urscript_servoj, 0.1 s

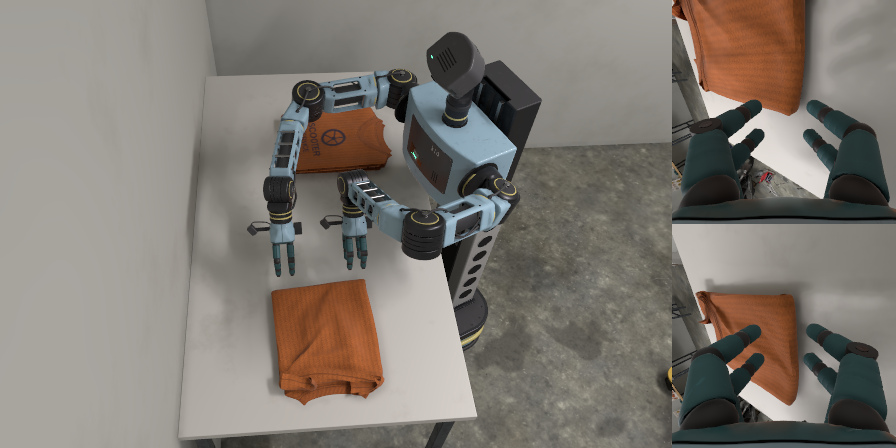R joints 93 19 -100 74 -76 52 -17, 576 42 98, 18 48 -86, -31 -80 -52, 46, tips 18 -31 131, 19 31 131, -19 31 131, -19 -31 131. L joints 108 16 -112 113 -90 98 -18, 395 108 98, 19 49 -85, -31 -80 -52, 46, tips 19 31 131, 19 -31 131, -19 -31 131, -19 31 131. Torso joints 631. Base. Camera 909 906 1492, -30 -53 -79, -89 46 3
servoj([1.6190, 0.3236, -1.7419, 1.2976, -1.3241, 0.9086, -0.3035]) # right
rq_move(149) # right
set_thumb([0.018, -0.031, 0.131]) # right
set_index([0.019, 0.031, 0.131]) # right
set_middle([-0.019, 0.031, 0.131]) # right
set_ring([-0.019, -0.031, 0.131]) # right
servoj([1.8899, 0.2785, -1.9503, 1.9720, -1.5634, 1.7144, -0.3188]) # left
rq_move(151) # left
set_thumb([0.019, 0.031, 0.131]) # left
set_index([0.019, -0.031, 0.131]) # left
set_middle([-0.019, -0.031, 0.131]) # left
set_ring([-0.019, 0.031, 0.131]) # left
set_torso([0.631])
set_base([0.000, 0.000, 0.0000])

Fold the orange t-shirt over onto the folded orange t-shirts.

servoj([1.5557, 0.3219, -1.7261, 1.2689, -1.3241, 0.8393, -0.3761]) # right
rq_move(150) # right
servoj([1.8562, 0.2234, -2.0009, 1.9187, -1.5975, 1.7237, -0.2849]) # left
rq_move(150) # left
set_thumb([0.019, 0.031, 0.132]) # left
set_middle([-0.019, -0.031, 0.132]) # left
set_ring([-0.019, 0.032, 0.131]) # left
set_base([0.000, 0.000, 0.0001])
